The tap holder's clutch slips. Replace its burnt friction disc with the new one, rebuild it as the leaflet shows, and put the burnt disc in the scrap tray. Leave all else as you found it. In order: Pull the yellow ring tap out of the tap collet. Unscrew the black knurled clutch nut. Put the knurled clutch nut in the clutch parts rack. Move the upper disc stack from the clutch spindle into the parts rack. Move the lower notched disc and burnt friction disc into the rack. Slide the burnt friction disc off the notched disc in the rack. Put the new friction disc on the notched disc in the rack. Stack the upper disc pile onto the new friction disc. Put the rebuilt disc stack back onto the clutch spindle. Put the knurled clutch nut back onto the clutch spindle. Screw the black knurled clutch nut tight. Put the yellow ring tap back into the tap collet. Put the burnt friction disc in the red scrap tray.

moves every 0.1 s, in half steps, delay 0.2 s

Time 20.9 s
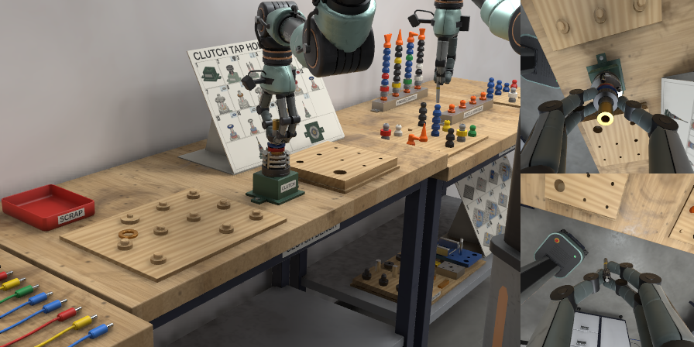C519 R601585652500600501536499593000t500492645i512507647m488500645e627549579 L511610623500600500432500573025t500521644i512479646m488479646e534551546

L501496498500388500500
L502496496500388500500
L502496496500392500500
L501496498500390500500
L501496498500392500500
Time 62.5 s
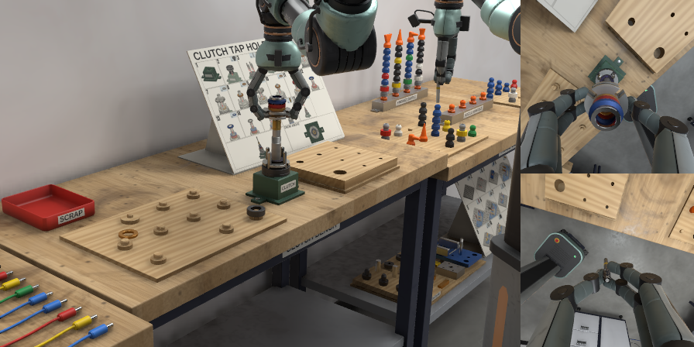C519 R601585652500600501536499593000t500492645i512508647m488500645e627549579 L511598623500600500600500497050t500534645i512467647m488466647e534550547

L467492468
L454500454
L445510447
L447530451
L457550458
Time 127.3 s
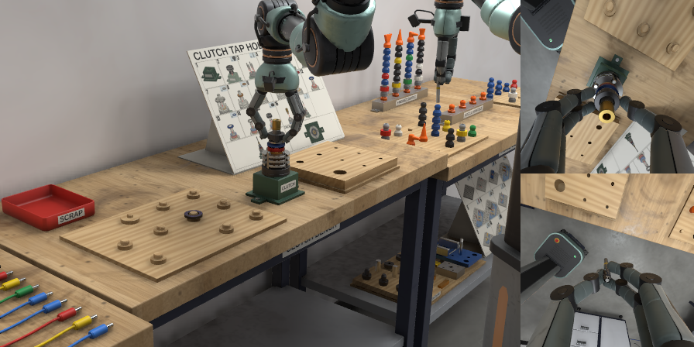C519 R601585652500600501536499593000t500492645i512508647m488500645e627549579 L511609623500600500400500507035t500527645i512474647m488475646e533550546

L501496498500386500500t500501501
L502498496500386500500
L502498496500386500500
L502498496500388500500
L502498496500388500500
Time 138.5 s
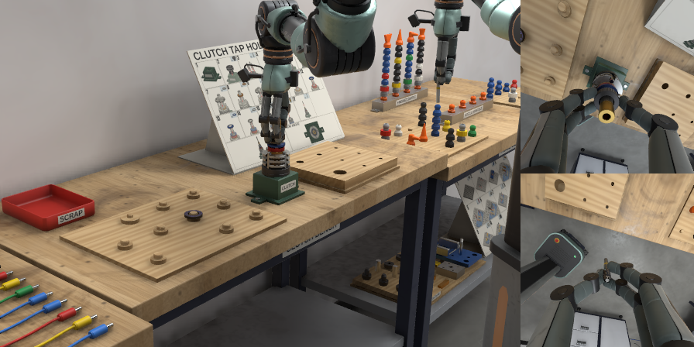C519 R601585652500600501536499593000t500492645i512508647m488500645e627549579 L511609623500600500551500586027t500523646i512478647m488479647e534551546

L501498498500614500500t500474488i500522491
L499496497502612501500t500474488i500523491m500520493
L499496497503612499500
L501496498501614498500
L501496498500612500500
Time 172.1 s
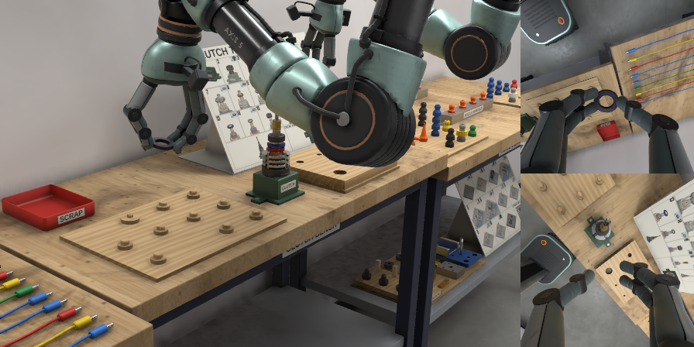C519 R536578626484598512471483594034t500473645i512525647m488525647e606559584 L469578504481598508414487450024t500521644i512480646m488480646e533557452

R562498509
R536498504502500499500
R518498501
hold
hold
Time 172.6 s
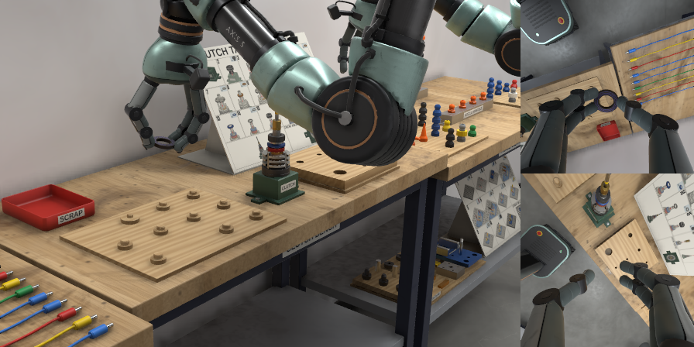C519 R551578629484598514471482594034t500473645i512525647m488525647e625557593 L469578504481598508414487450024t500521644i512480646m488480646e533557452

hold
hold
hold
hold
L503498497
hold
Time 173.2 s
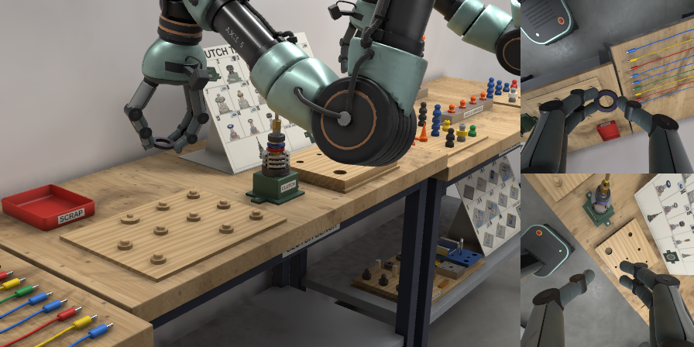C519 R551578629485598514471482594034t500473645i512525647m488525647e625557593 L469578504481598508414487450024t500521644i512480646m488480646e533557452

hold
hold
B501501497
B504502488
B508505476
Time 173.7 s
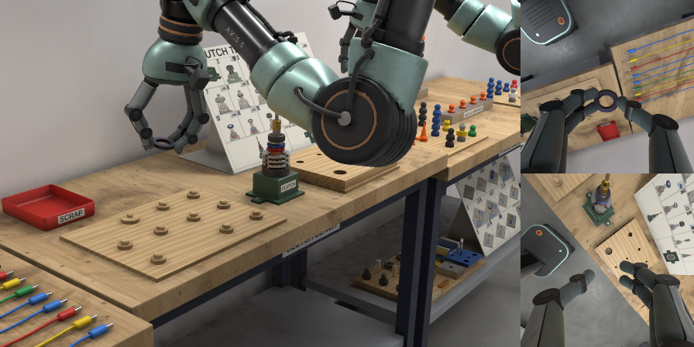C519 R551578629485598514472482594034t500473645i512525647m488525647e625557593 L469578504481598508414487451024t500521644i512480646m488480646e532557452

L498500501 B512508464
B515510453
B518511442
B521512434
B523513430
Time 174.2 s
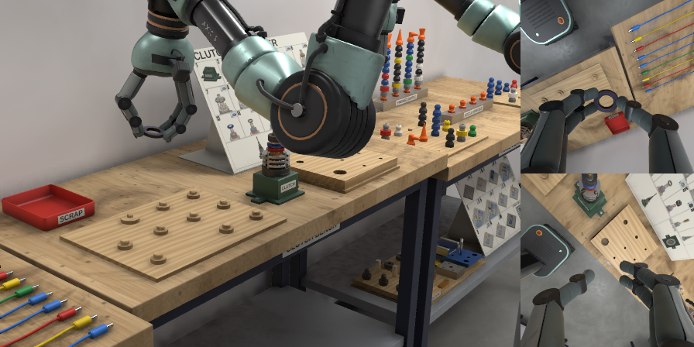C519 R562578635487598517486482597034t500473645i512525647m488525647e629557589 L461578525482598511407487464024t500521644i512480646m488480646e516557464

B524514426
B525515424
B524514427
B523513429
B521512435
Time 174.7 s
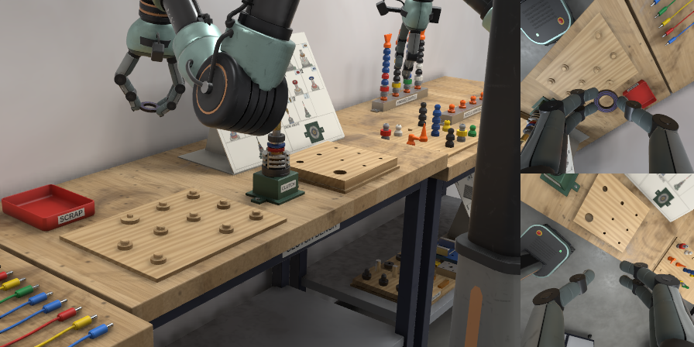C519 R583578643492598519514482597034t500473645i512525647m488525647e636557579 L456578564486598516401487491024t500521644i512480646m488480646e492557491

B518511442
B515510452
B512508464
B508505474
B504502487
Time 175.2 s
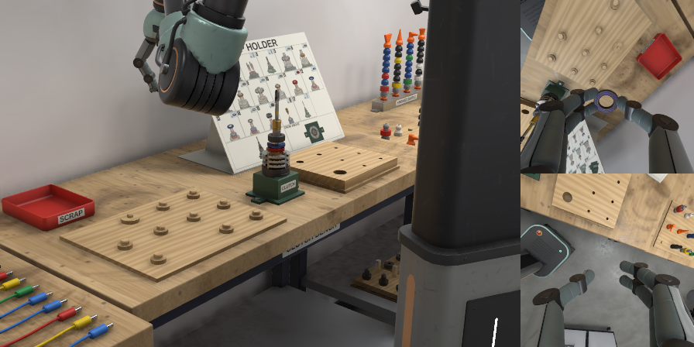C519 R601578644496598521533482592034t500473645i512525647m488525647e639557571 L460578594490598518402487512024t500521644i512480646m488480646e480557514

hold
hold
hold
hold
hold
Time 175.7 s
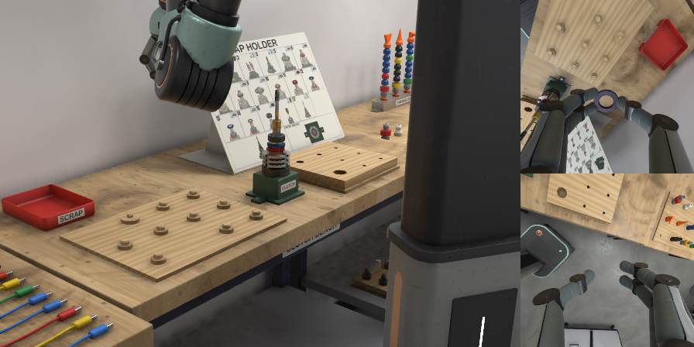C519 R603578644497598521536482592034t500473645i512525647m488525647e639557570 L461578597490598519402487514024t500521644i512480646m488480646e479557516

L490506497
L479516493498500499500
L458532488495500497500
L440546485495500497500
L429556483495500497500
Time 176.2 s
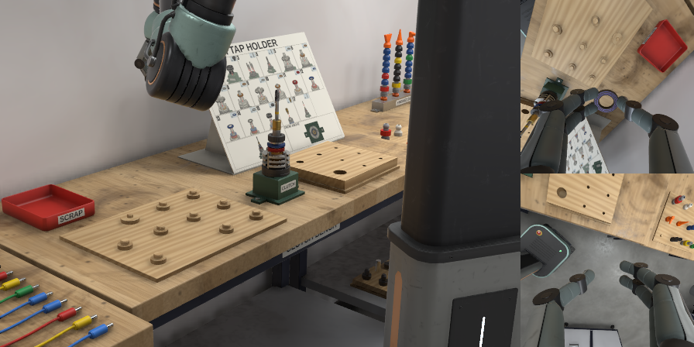C519 R603578644497598521536482592034t500473645i512525647m488525647e639557571 L456582596491598516402489514024t500521644i512480646m488480646e473555514

L421562481493500496500
L421564481493500496500
L421564481493500496500
L426560481493500496500
L425560483493500496500
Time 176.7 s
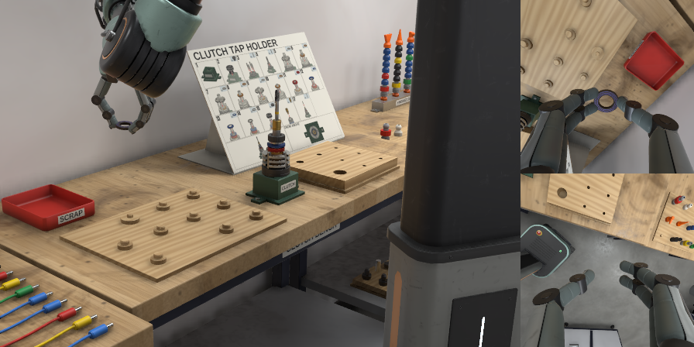C519 R602578644497598521535482592034t500473645i512525647m488525647e639557571 L434600591495599509401494515024t500521644i512480646m488480646e461548510

L423560482495500497500
L425560483494500499500
L429556483494502499500
L437550486495502497500
L456536489496500500500
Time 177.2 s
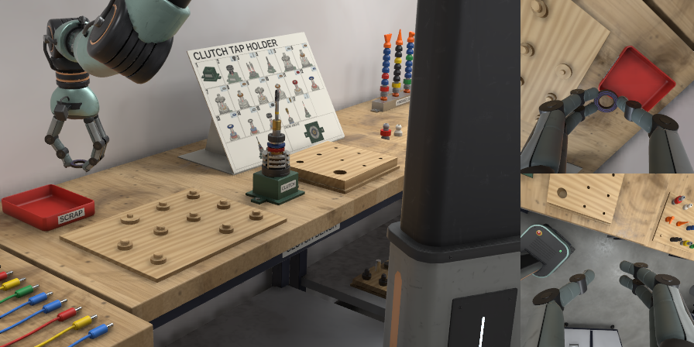C519 R602578644497598521535482592034t500473645i512525647m488525647e639557571 L413617587499600503401499516024t500521644i512480646m488480646e456545519

L474522493497500501500
L490508494
hold
hold
hold
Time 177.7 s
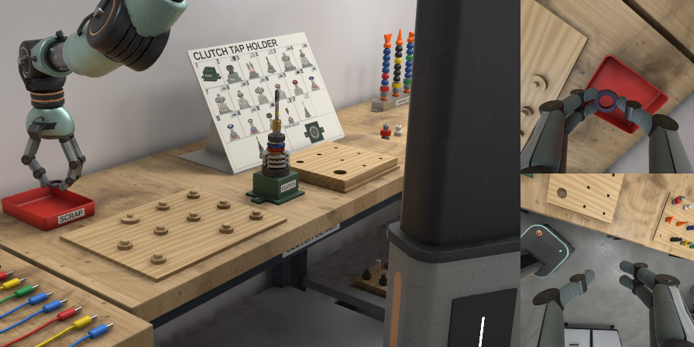C519 R602578644497598521535482592034t500473645i512525647m488525647e639557570 L406623585500600501401500516024t500521644i512480646m488480646e455543526

hold
hold
L502498501
hold
L503496499
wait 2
